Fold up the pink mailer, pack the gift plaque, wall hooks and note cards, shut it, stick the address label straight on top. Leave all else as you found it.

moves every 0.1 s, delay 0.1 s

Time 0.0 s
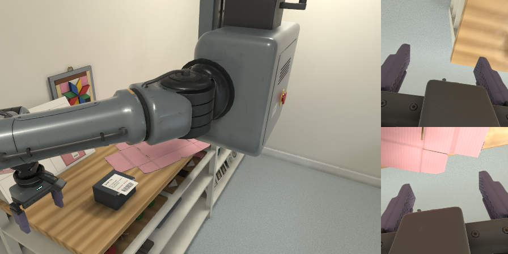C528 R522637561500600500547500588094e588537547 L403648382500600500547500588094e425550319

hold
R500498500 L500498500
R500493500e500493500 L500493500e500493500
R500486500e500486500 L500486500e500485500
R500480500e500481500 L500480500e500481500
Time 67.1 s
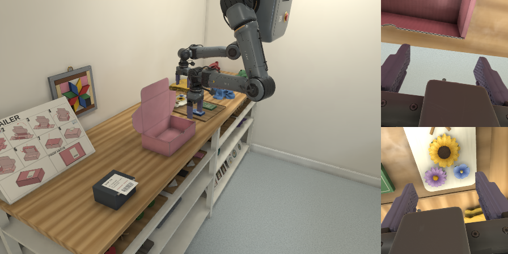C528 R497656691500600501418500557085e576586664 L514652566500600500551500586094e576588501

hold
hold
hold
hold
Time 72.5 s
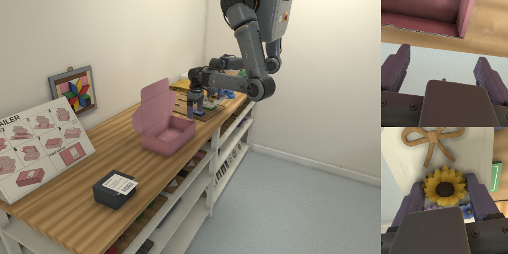C528 R547659643500600500415500552063e626597625 L513652563500600500552500585094e574588496

B490537484
B488544480
B487550477
B486555475
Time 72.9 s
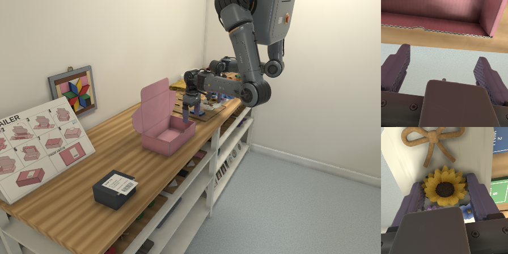C528 R545659629500600500417500556063e624597610 L508652551500600500556500583094e567588484

B485560473
B484563471
B483565470
B483566470
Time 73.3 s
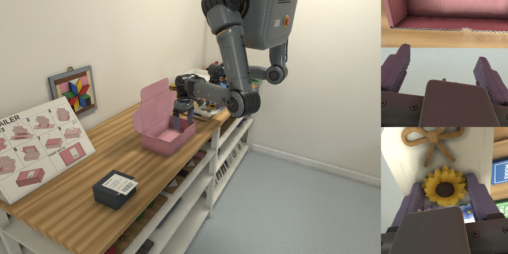C528 R541659603500600500423500564063e617597573 L496652528500600500564500577094e546588454

B483566470
B483564470
B484561472
B485558473
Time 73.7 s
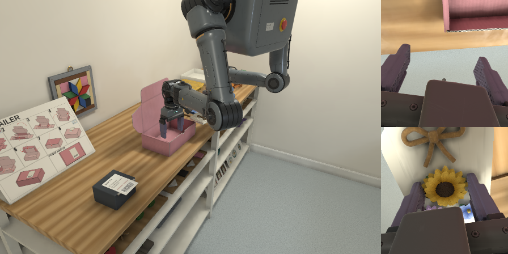C528 R536659581500600500429500570063e610597550 L485652511500600500570500571094e531588435

B486554475
B487548478
B489542481
B491535484
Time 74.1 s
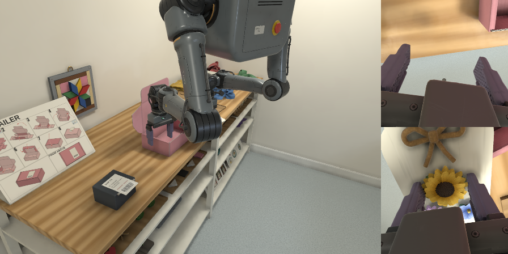C528 R528659560500600500434500575063e598597520 L472652494500600500576500566094e510588413

B493527488
B495518492
B497510495
hold
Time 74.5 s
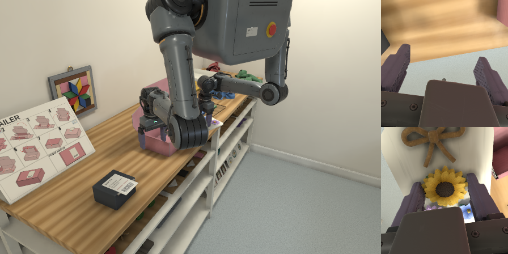C528 R525659553500600500437500577063e594597511 L467652489500600500577500563094e503588406

hold
hold
hold
hold
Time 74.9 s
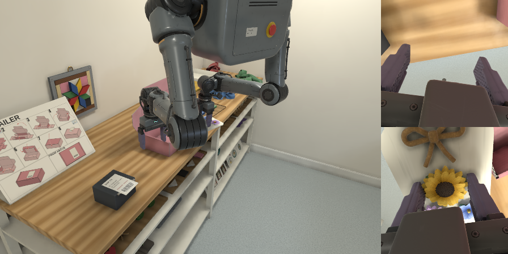C528 R525659554500600500437500577063e594597511 L468652489500600500577500563094e503588406

R480500497
R460500495
R452499494
R454499493
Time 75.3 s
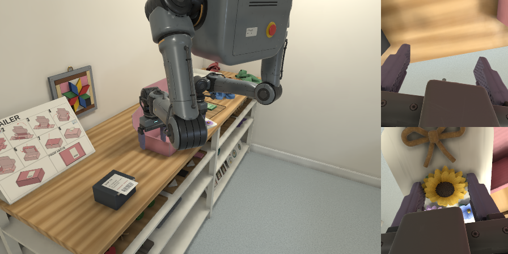C528 R512659551500600500437500577063e586598517 L467652489500600500577500563094e503588406

R455499493
R454499494
R453499493
R455499494500499500500
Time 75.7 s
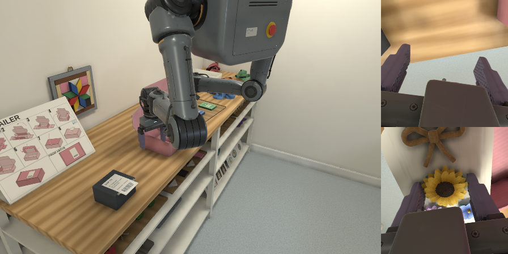C528 R494659548500600500437500577063e576598524 L468652489500600500577500563094e503588406

R464499495
R475499496
R488499498
R496499500
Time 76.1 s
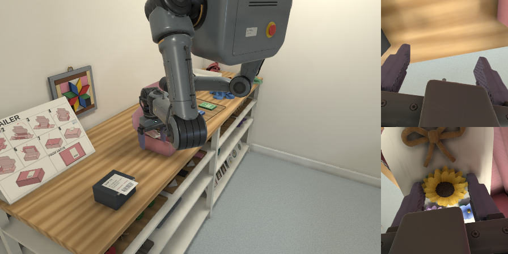C528 R480659545501600500436500577063e562596530 L467652489500600500577500563094e503588406

hold
R500500500
R501500501500499500490
R503500505500496500500
R505500510500492500500
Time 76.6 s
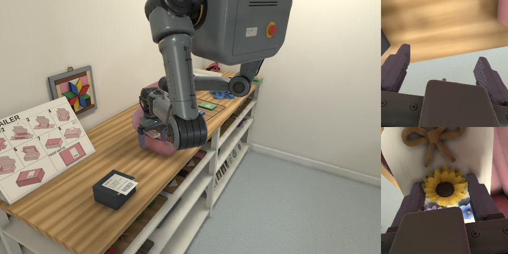C528 R480659545500600500435500576063e563596531 L467652489500600500577500563094e503588406

R508499515500487500500
R510499519500483500500
R511500522500481500500
R510503521500483500500
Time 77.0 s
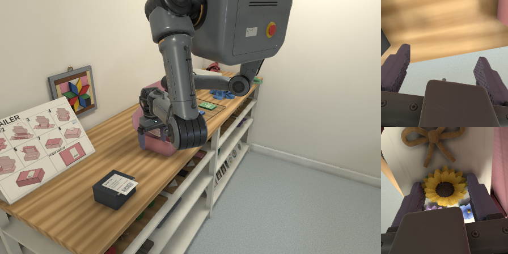C528 R483659551500600500422500563062e563595533 L468652489500600500577500563094e503588406

R502520513500490500500
R496540506
R496549504
R499548502
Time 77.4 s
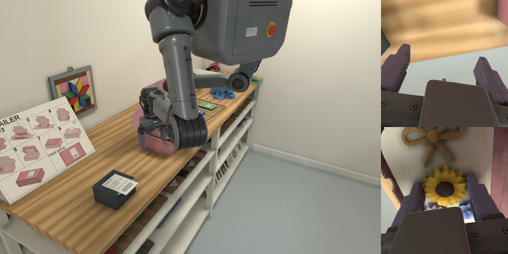C528 R484671558501600500413501549062e562592547 L467652489500600500577500563094e503588406

R501535501
R500520500500500501513
R500509500
hold
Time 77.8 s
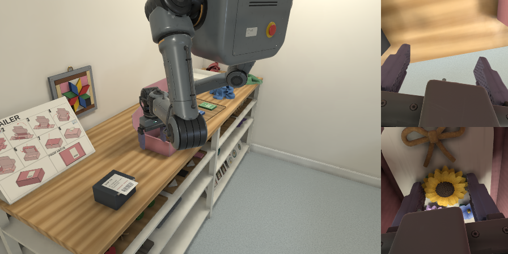C528 R484685558500600500413500549062e560591550 L468652489500600500577500563094e503588406

hold
hold
hold
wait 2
R499477498
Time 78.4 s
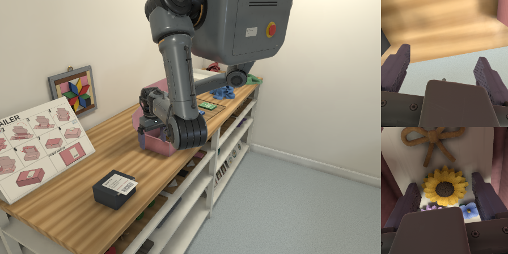C528 R484685559500600500413500549075e560591550 L467652489500600500577500563094e503588406

R500454498
R502446500500502500500
R506450499500506501500
R517464497501513510500
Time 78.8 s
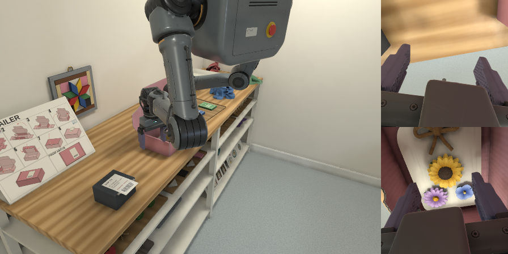C528 R484666558499600500414499551075e564594541 L468652489500600500577500563094e503588406

R529480494501520520519
R536490492500523521500
R532493491499525520500e587491502
R528493491499528515500
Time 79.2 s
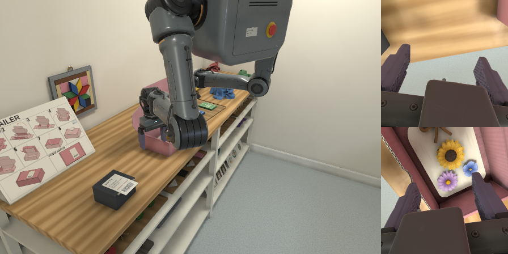C528 R496657556474596504436479574075e599595539 L468652489500600500577500563094e503588406

R529492493499530509500
R527490497500532503500
R526489498500534498500
R527489498499535495500
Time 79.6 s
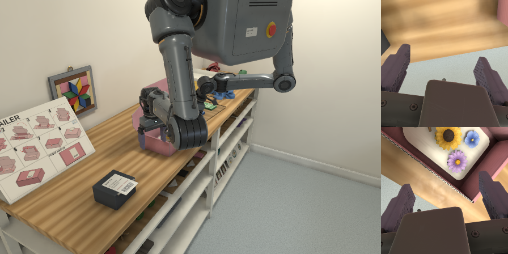C528 R507654554467593516474475593094e614591540 L468652489500600500577500563094e503588406

R529490499498536493500
R530493499497536493500
R531496498495535494500
R534499496491533496500
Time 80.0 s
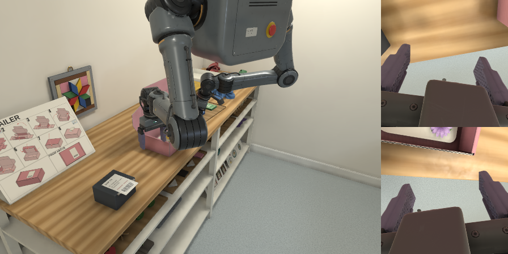C528 R520650554488596526524478594094e616588548 L467652489500600500577500563094e503588406

R536502494487531499500
R538506493484530501500
R539508494484528502500
R528507495490518501500
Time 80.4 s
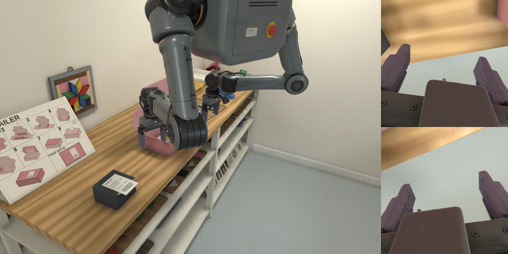C528 R538651551500600506570496571094e620589510 L468652489500600500577500563094e503588406

R511503499497507500500
R502500503
hold
B500499500
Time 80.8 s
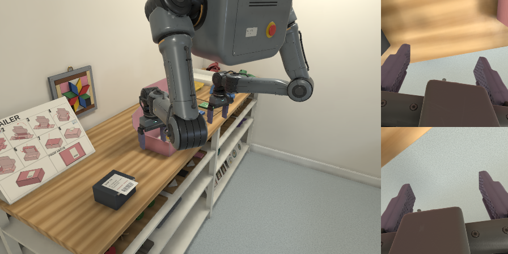C528 R543652551500600500578500563094e619588504 L467652489500600500577500563094e503588406

B502496500
B505489500
B509481501
B512472501
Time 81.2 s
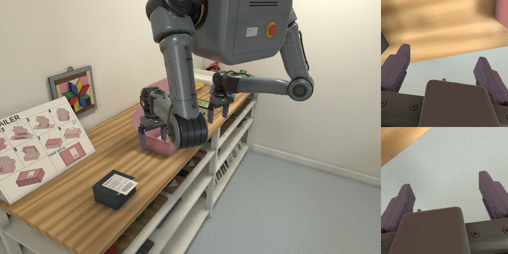C528 R544652554500600500577500563094e621588510 L469652492500600500577500563094e505588411

B515465501
B518458501
B521452501
B524447501
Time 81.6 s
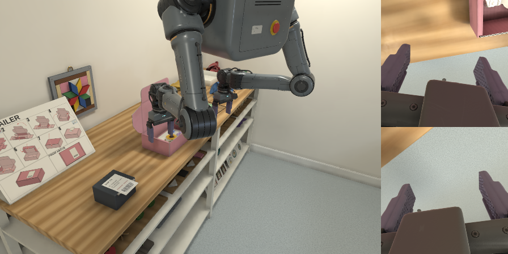C528 R552652570500600500577500564094e630588527 L477652508500600500577500564094e514588428

B525444501
B526441502
B527439502
B528438502
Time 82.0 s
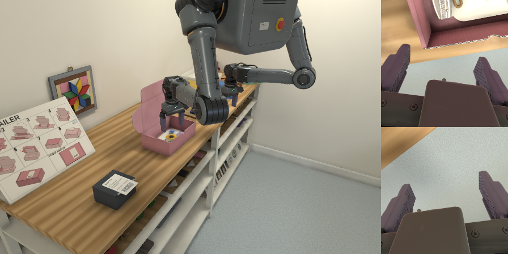C528 R564652595500600500577500564094e643588553 L490652533500600500577500564094e527588454

B527438501
B526440501
B525444501
B524448502
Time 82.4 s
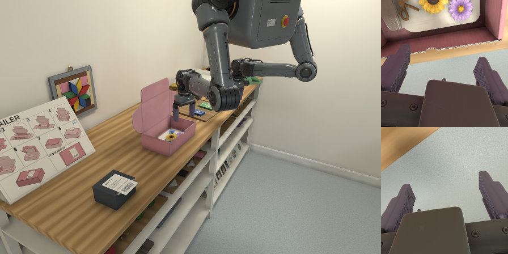C528 R578652622500600500577500564094e655588580 L503652559500600500577500564094e540588480

B522452502
B519457501
B515464501
B512472501
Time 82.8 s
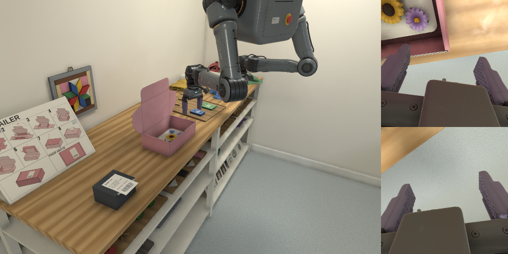C528 R587652642500600500576500565094e664588599 L513652579500600500576500565094e550588498

B509480500
B506488500
hold
hold
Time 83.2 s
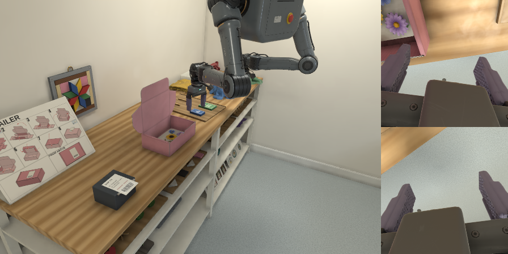C528 R590652650500600500576500565094e667588605 L516652587500600500576500565094e553588504

hold
hold
R500500501
hold
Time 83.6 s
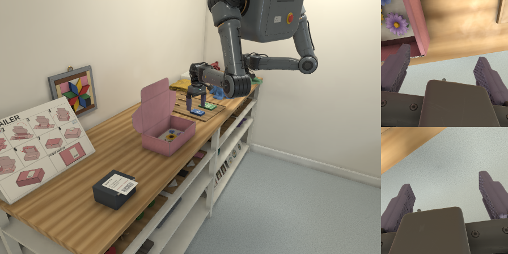C528 R590652650500600500576500565094e667589605 L516652586500600500576500565094e553588504

hold
L501501503500499500486
L506503521500497500500
L511506540500495500500
L512507549500493500500
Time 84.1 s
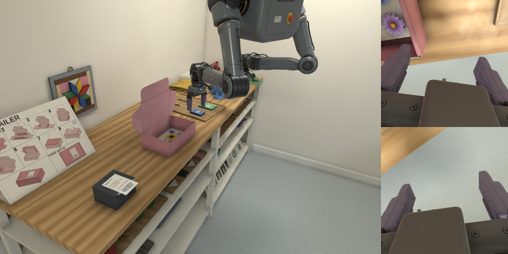C528 R590652649500600500576500565094e667589605 L518653593500600500574500567093e546592510

L513507549500493500500
L514507549501493500500
L514507549501493500500
L514507548500493499500
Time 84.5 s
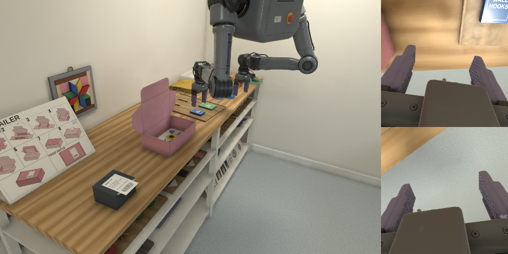C528 R590652650500600501576500565094e667589605 L522656612499600500567501574080e538596523

L513506547500493499500
L511505538501494500500
L508504527501496500500
L504502513
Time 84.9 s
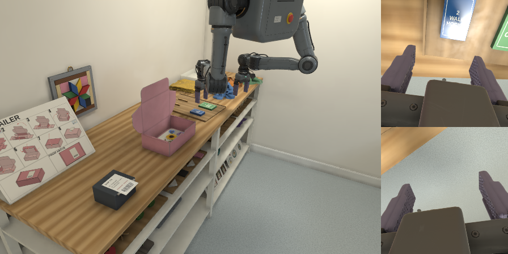C528 R590652650500600501576500565094e667589605 L527658632500600500559500581080e536598543

hold
hold
L492520505500500500496
L486539510500499500500
